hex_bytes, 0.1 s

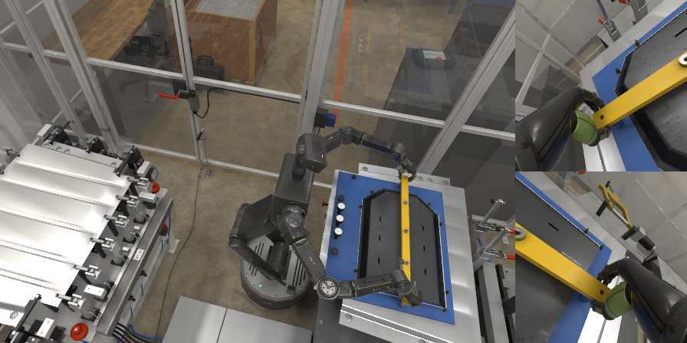R 723 1597 552, -2 100 -1, 97 2 -23, 30, tips 15 22 124, 24 67 125, 6 67 125, -10 43 56, -22 42 51. L 889 1595 1244, -1 100 1, -97 -1 23, 30, tips 15 -27 124, 24 -72 125, 6 -72 125, -10 -42 56, -22 -42 51. Base. Camera 1865, 2 78 62, 100 -3 0

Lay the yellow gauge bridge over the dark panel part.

800800800800800800D6C800800800800800800800800800800800800800800800800800800800800800D6C800800800800800800800800800800800800800800800800800800
